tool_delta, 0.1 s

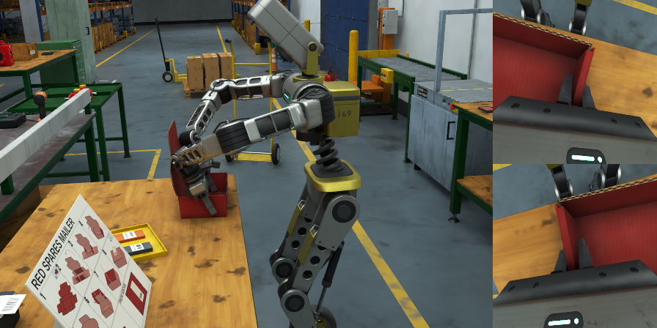R -150 691 1852, 37 93 1, 5 -1 -100, 13. L -138 686 1624, 42 91 3, 7 0 -100, 12. Base. Camera 1514, -1 31 95, 100 3 0

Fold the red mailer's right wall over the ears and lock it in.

R501497511502509500497 L499500504501502499499 B500500500
